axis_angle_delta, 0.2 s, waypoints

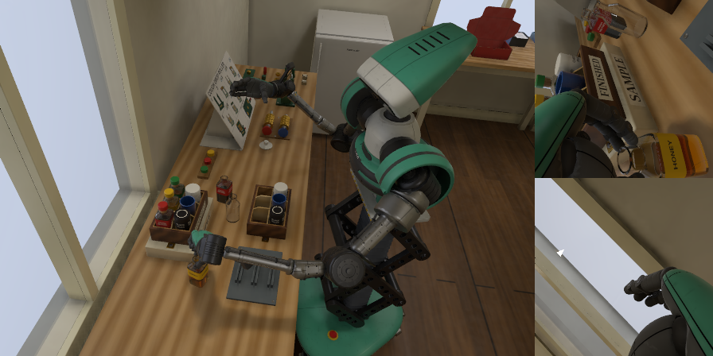R 437 -261 385, 31 94 10, 89 -33 31, 96, tips 15 -12 123, 21 106 124, 4 106 125, -13 107 122, -28 104 102. L 616 212 105, 43 -8 -90, 18 98 0, 27, tips 15 -20 124, 24 -61 126, 6 -64 125, -10 -40 66, -21 -39 60. Base. Camera 542 948 1061, -11 -75 -66, -99 11 5

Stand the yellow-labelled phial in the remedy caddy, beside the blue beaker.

right position: 0.0 0.0 0.0
left position: 0.0 0.0 0.1; gripper: 1.0; thumb: 0.1 -1.5 -0.3; index: -0.1 0.4 -0.2; middle: 0.0 0.5 -0.2; ring: 0.0 0.0 -0.3; little: 0.1 -0.1 -0.2
base: 0.0 0.0 0.0
